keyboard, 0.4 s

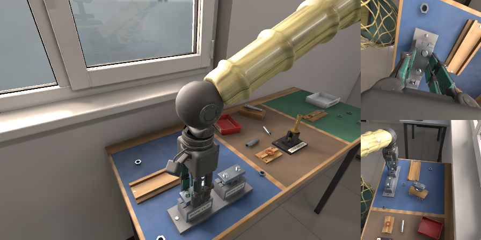R 34 380 305, 0 100 -1, -51 1 86, 32. Camera 465, 0 51 86, 100 1 0

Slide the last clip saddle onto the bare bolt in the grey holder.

> d1 f1 z14
